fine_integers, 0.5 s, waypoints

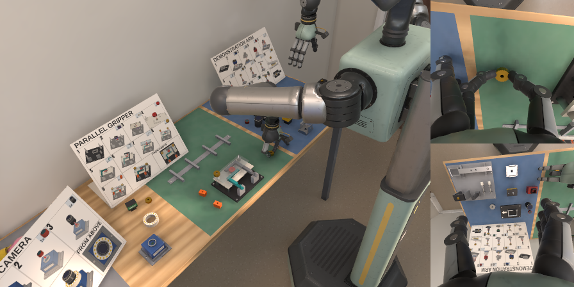R 447 -189 343, 0 0 -100, 0 100 0, 126, tips 0 -75 145, 23 74 147, 0 74 147, -23 74 147. L 400 97 19, 0 1 -100, -1 100 1, 18, tips 0 19 143, 23 -89 140, 0 -17 145, -23 -86 141. Base. Camera -267 995 1098, 56 -49 -67, -71 -69 -9
44669,-18859,34263,-3,-31393,-2,12610,0,-7531,14509,2303,7365,14673,0,7365,14673,-2303,7365,14673,39990,9688,1859,133,-31374,-166,1796,0,1868,14328,2303,-8920,13979,0,-1698,14506,-2303,-8569,14141,0,0,0

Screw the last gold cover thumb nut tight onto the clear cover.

44673,-18877,34259,-4,-31394,-6,12610,0,-7528,14510,2303,7360,14675,0,7360,14675,-2303,7360,14675,41292,12627,5968,5187,-30914,-169,332,0,-1083,12702,2303,-8695,14132,0,2631,11693,-2303,-7789,14532,-2,-13,0
